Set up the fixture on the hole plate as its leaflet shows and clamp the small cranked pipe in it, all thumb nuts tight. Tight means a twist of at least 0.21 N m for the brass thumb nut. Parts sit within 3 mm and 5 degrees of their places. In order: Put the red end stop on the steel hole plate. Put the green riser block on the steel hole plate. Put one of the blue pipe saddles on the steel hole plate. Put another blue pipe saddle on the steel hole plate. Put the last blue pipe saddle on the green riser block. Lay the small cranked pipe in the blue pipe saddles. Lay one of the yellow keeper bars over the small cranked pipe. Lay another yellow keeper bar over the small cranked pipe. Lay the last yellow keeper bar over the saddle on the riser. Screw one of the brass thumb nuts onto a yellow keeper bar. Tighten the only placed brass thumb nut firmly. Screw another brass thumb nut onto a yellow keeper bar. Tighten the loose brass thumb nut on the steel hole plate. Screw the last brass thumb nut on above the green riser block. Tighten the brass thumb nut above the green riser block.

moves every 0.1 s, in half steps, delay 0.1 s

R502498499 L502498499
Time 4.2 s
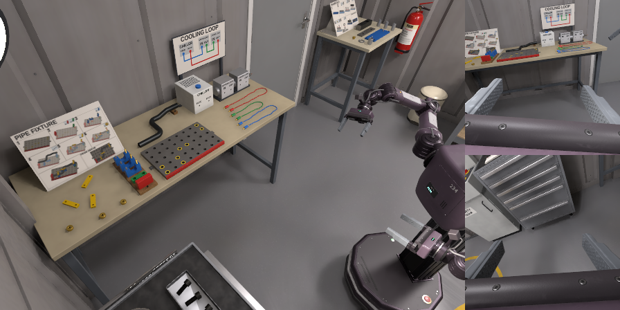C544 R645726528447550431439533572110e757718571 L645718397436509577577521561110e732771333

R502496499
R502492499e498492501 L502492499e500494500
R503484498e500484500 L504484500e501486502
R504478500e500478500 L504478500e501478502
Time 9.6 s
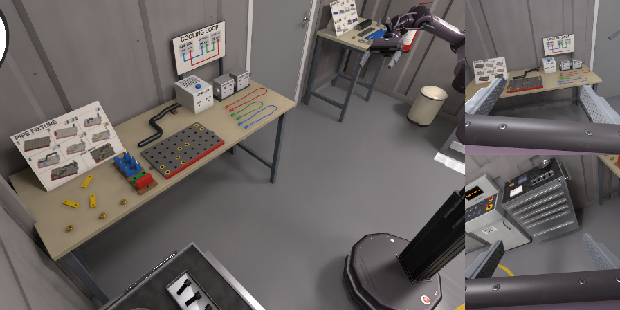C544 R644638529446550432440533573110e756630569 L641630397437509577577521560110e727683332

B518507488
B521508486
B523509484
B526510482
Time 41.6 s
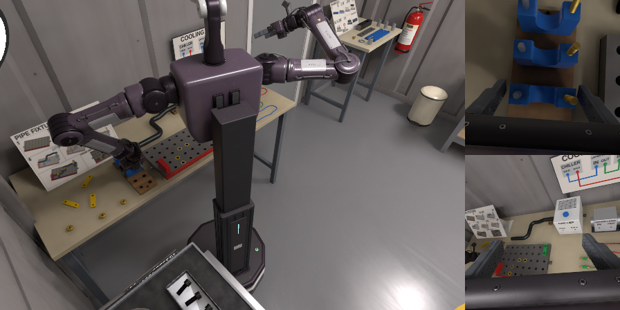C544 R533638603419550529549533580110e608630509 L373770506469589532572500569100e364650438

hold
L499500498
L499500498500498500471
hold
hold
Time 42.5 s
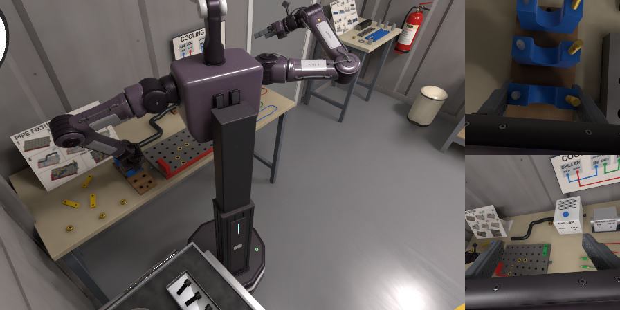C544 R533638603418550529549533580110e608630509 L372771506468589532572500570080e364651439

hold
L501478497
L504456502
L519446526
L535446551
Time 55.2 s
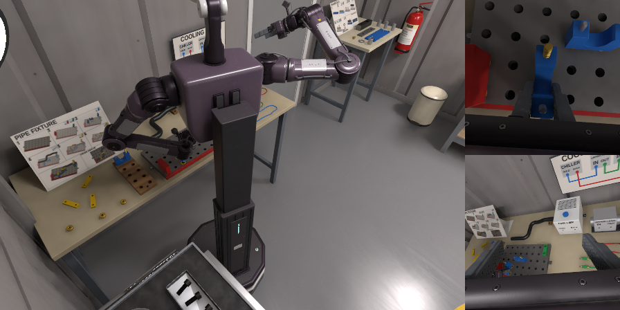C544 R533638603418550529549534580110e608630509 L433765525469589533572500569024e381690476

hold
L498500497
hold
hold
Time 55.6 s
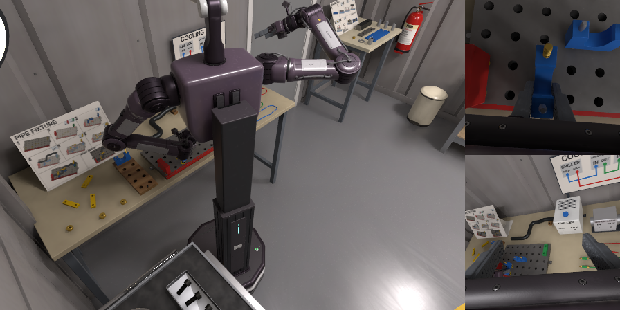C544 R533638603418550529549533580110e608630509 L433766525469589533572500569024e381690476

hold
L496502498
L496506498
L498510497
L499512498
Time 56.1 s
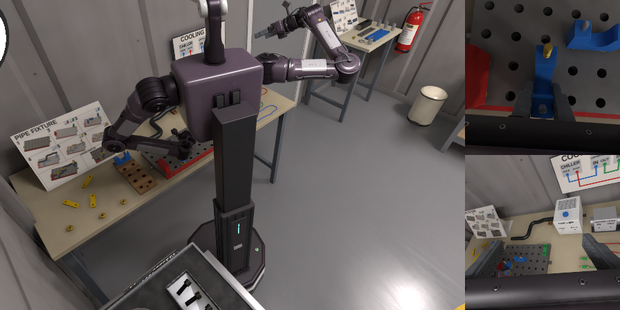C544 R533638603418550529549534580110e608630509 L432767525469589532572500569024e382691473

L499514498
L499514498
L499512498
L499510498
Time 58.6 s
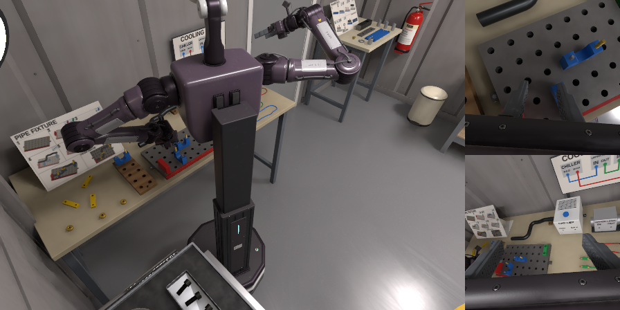C544 R533638602418550529549533580110e608630509 L414747529489586549598500521040e363656444

L417486503502534499500
L413490501504536500500
L413494498504538500500
L415496497503538501500
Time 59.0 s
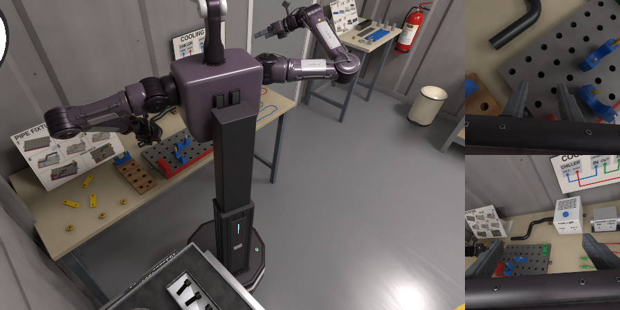C544 R533638603418550529549533580110e608630509 L395745530503585552600500493040e362639439

L416498495504536500500
L418502491503536498500
L417506489503536498500
L418510483503536498500
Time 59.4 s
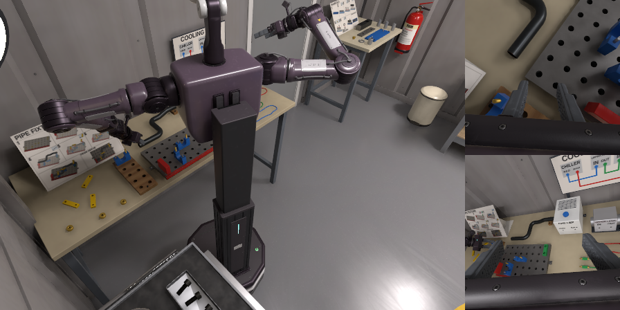C544 R533638603418550529549533580110e608630509 L377745529518584551594500466040e363635438

L420514480503538498500
L421520477502538499500
L434526478502536499500
L454532480503536498500
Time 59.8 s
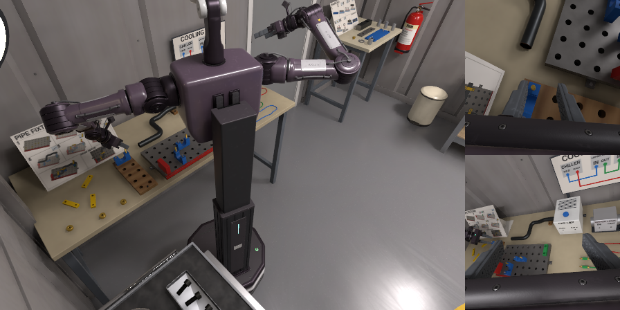C544 R533638602419550529549533580110e608630509 L360748526532583546582500443040e362640441

L475524487502528499500
L493510493500512500500
hold
L503498498
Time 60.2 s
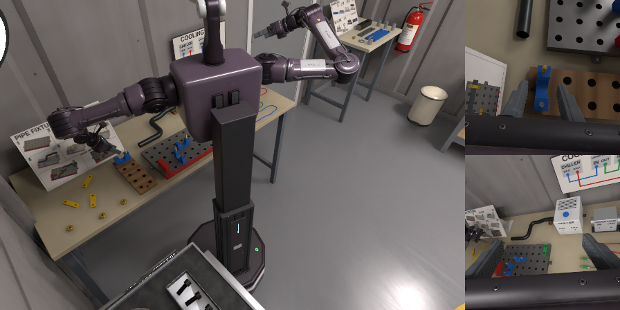C544 R532638603419550529549533580110e608630509 L353753523542582540570500428040e361649446

L502498499
L500510500
L503530501
L504550500e500526522
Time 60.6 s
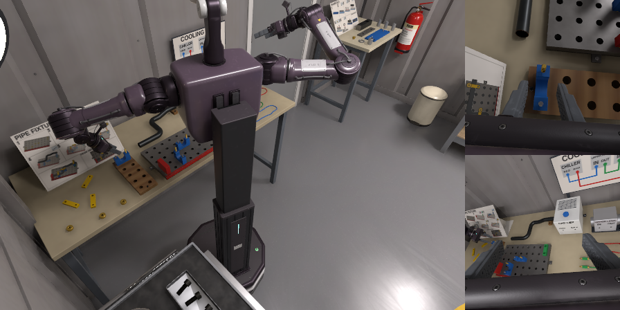C544 R533638602418550529549533580110e608630509 L354755523541582540570500428040e361651447

L504564500
L503558501501502502500
L503542498
L501526497
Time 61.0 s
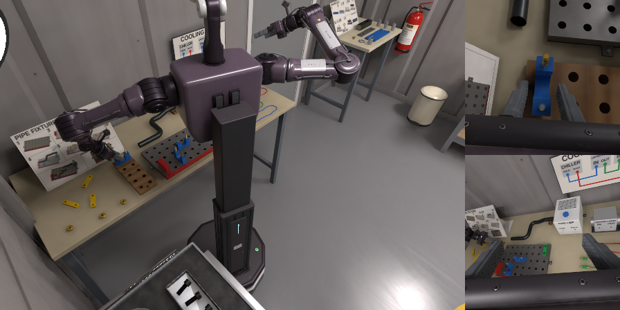C544 R533638603419550529549533580110e608630509 L354768523542582539569500428040e362658453

L501520497
L501512497
L502504499
L502500499
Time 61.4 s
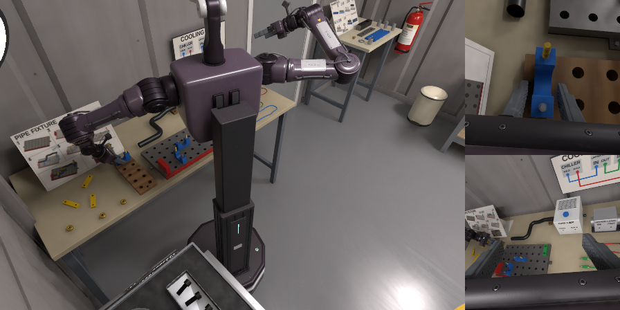C544 R533638602419550529549533580110e608630509 L354772523541582540569500428040e362660454

hold
L502498499500500500475
hold
hold
hold
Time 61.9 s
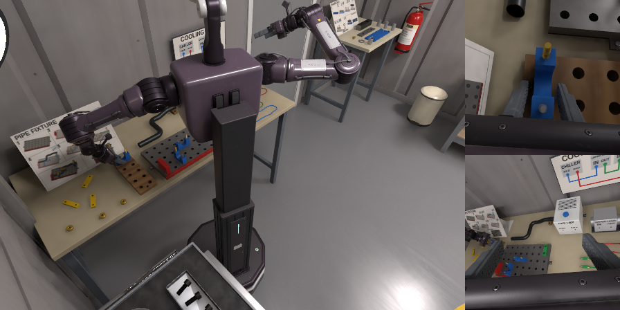C544 R533638602419550529549533580110e608630509 L354772523541582539569500428033e362660454

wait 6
L502498499
hold
hold
L504472500
L510448505500496500500
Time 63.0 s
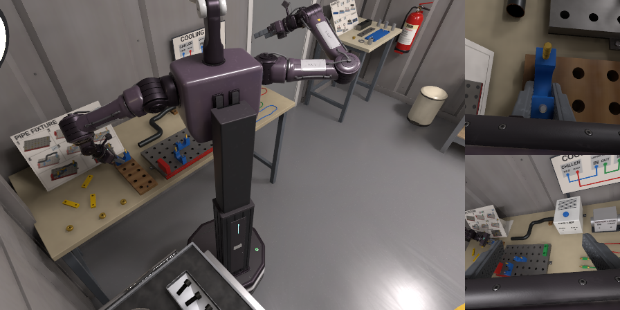C544 R533638603419550529549533580110e608630509 L355770523541582539569500428024e362659453

L535442525500484500500
L562448546502470499500
L578458559502464499500
L584470565502464499500
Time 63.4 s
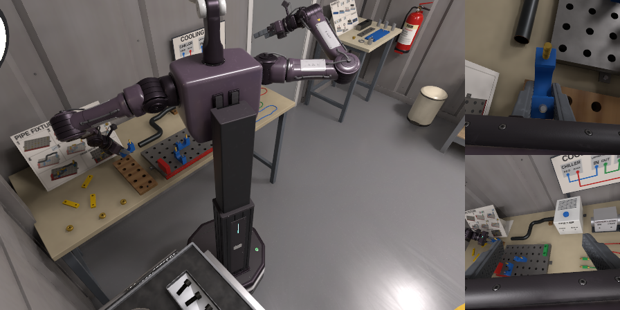C544 R533638602419550529549533580110e608630509 L366759532533582547582500442024e362651446

L585478567500464500500
L583484563500464500500
L583486563502464499500
L583488563502464499500
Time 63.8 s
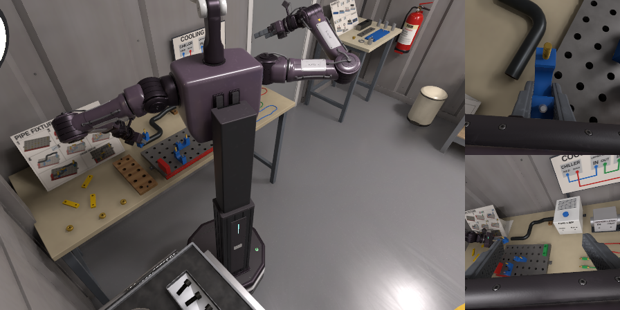C544 R533638603419550529549533580110e608630509 L383756545520582553593500464024e362654447

L583490563501462502500
L584492560501464502500
L584492560502464499500
L585494562502464499500
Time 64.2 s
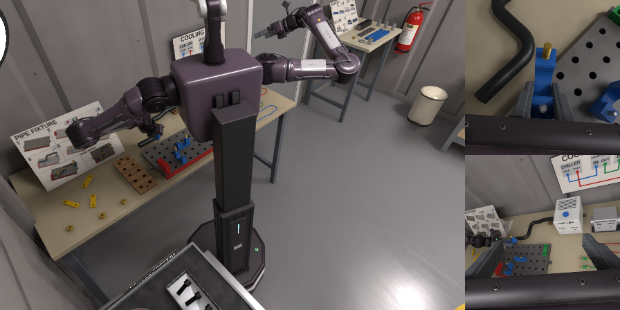C544 R533638603419550529549533580110e608630509 L404754562502582557600500496024e367672457

L584496560500464500500
L584498560500464500500
L583500559501464502500
L583500559501464502500
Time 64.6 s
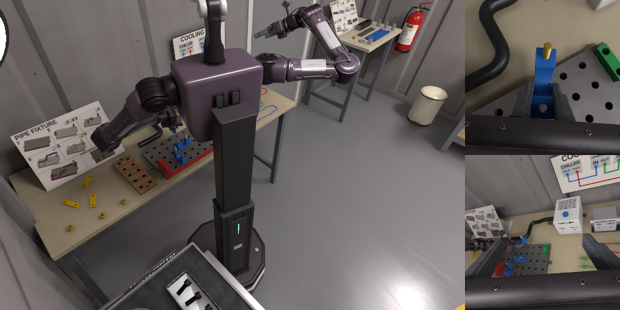C544 R533638603419550529549533580110e608630509 L423754576486582555597500524024e380689473

L582502557500464500500
L582504557500464500500
L582510557502464499500
L578512555502464499500
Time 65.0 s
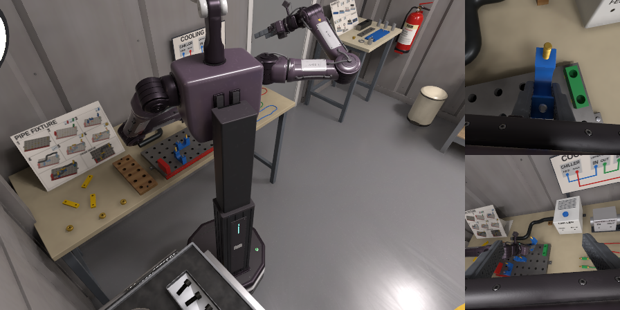C544 R533638603419550529549533580110e608630509 L441756589471582549586500551024e398697495

L561516539501464502500
L540516522501466502500
L516510506502480499500
L502500499
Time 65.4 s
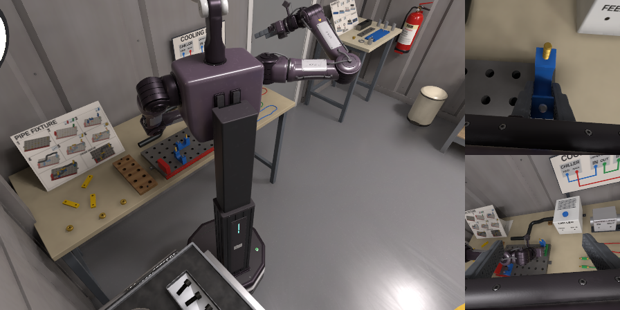C544 R534638603418550529549534580110e608630509 L451760596460582541572501569024e413697507

L497498495
hold
hold
hold
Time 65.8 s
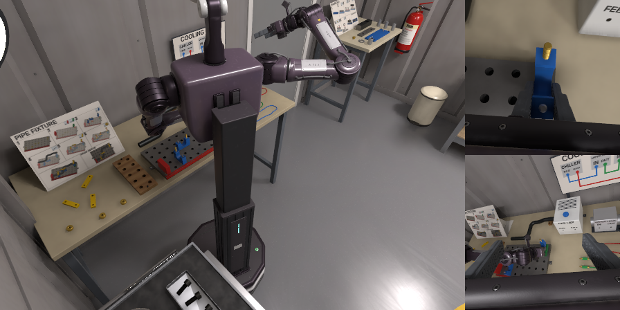C544 R533638603419550529549533580110e608630509 L451760596460582541572500569024e413697507

L500502500
L497506499
L496510498
L498512497
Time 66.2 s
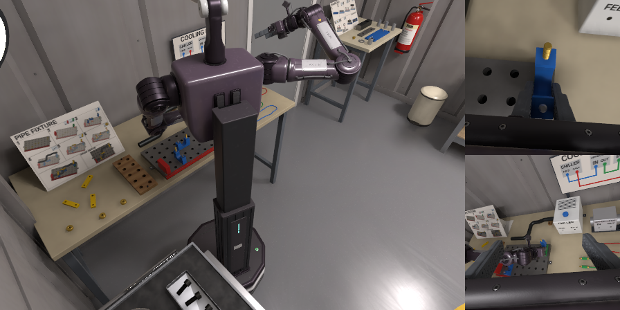C544 R533638603418550529549534580110e608630509 L451762596460582541572500569024e413697507

L500514496
L501514497
L500510500
L499508498
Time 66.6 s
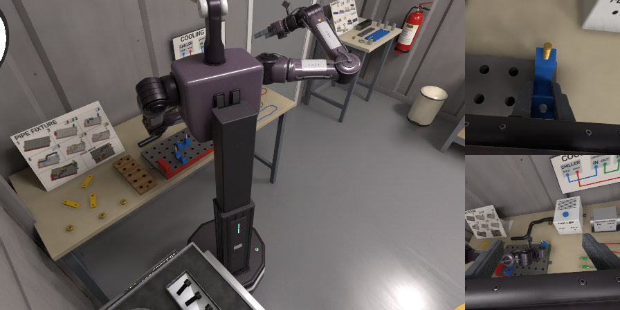C544 R533638603418550529549533580110e608630509 L450765596460582541572501569024e415697507

hold
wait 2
L501502497500500500516
hold
hold
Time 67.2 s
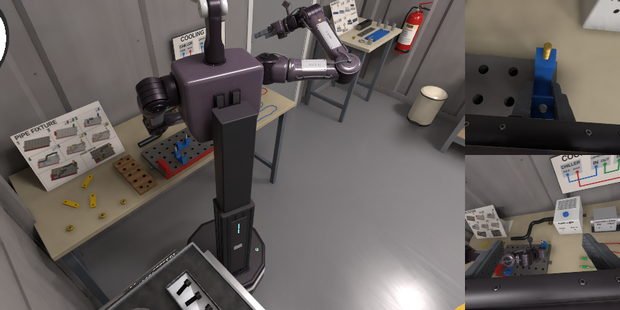C544 R533638603418550529549533580110e608630509 L450766596460582541572501569024e415697508

hold
hold
hold
L498494497499500498500
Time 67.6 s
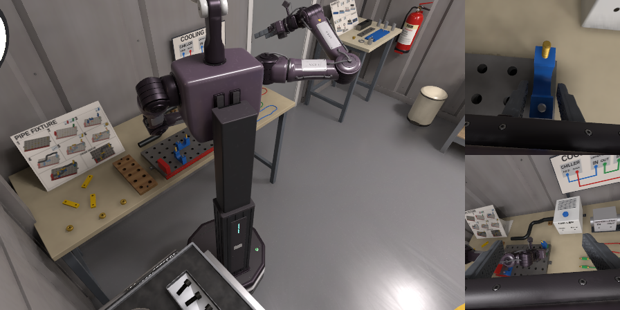C544 R533638603418550529549534580110e608630509 L451766596460582541572501569040e415697508

L498474497497500495500
L500450496493500493500
L497424495490500492500
L490408495489500490500
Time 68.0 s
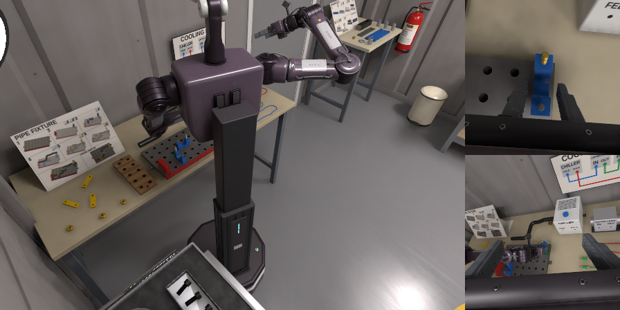C544 R533638603418550529549533580110e608630509 L451756596464586537572501569040e414698505

L461416501491500489500
L429440505492500491516
L406470505490500492500
L397494506490500492500
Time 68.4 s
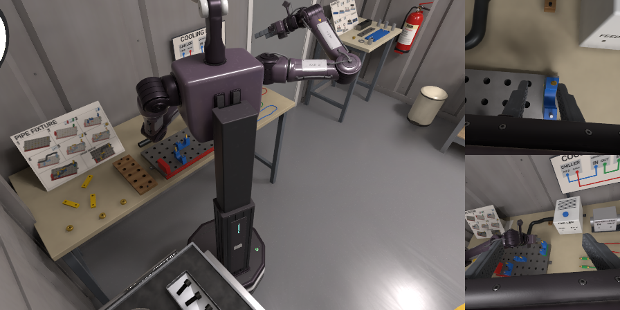C544 R533638603418550529549534580110e608630509 L437742597471591530573500569040e414701499

L396510507492498491500
L398516508492498491500
L400522507490500492500
L400526507490500492500
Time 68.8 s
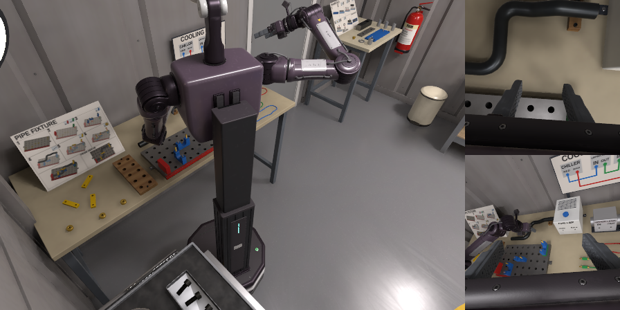C544 R533638603418550529549533580110e608630509 L414746600477595523572500569056e415702498

L400530507492500491500e501490523
L402534506492500491500
L403534508492500491500
L409532506492500491500
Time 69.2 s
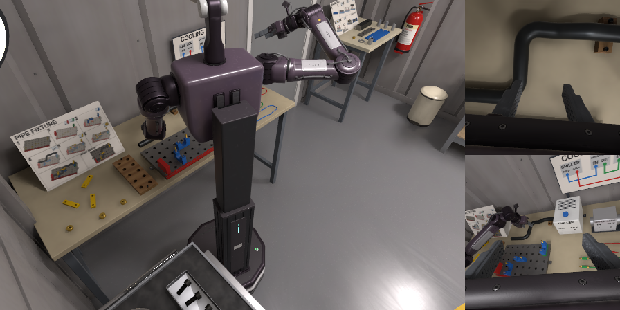C544 R533638603418550529549533580110e608630509 L395753602484597517572500569056e414700502

L426528502492498491500
L449520502492498491500
L476508499495500496500
hold
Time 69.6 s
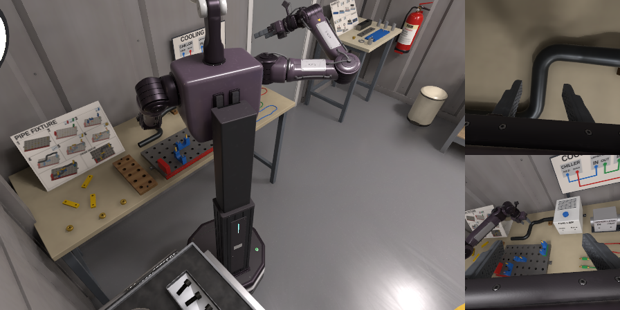C544 R533638603419550529549533580110e608630508 L380759603491599510572500569056e409692512

hold
L500498496
hold
hold
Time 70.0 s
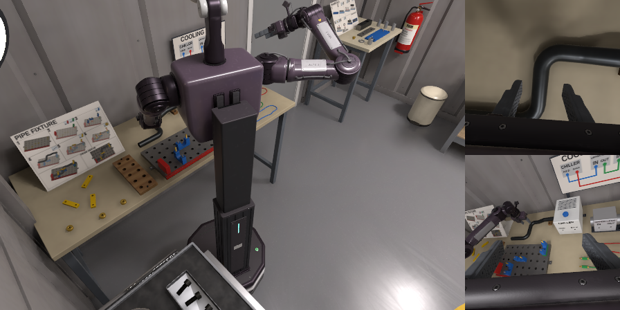C544 R533638602418550529549533580110e608630508 L380759603490599510572500569056e409692511

L496498498
hold
L498498497
hold
hold
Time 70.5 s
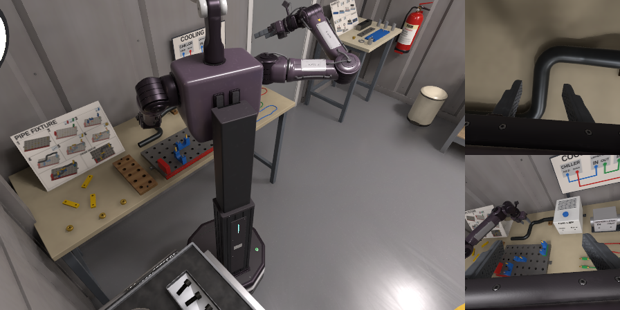C544 R533638603418550529549534580110e608630508 L380759603490599510572500569056e409692511

hold
L500520496
L500542496
L500558496
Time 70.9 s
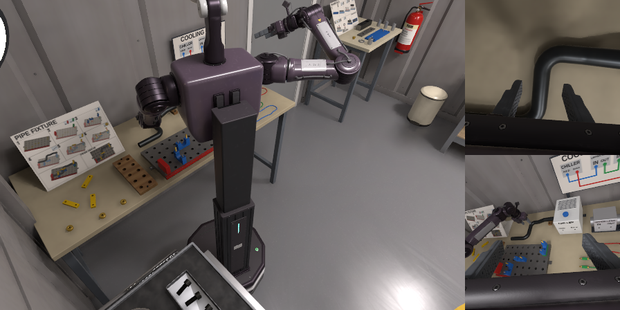C544 R533638603418550529549533580110e608630508 L380764603490599510572500569056e408691512

L500564496
L500552496
L499530498
L501520497
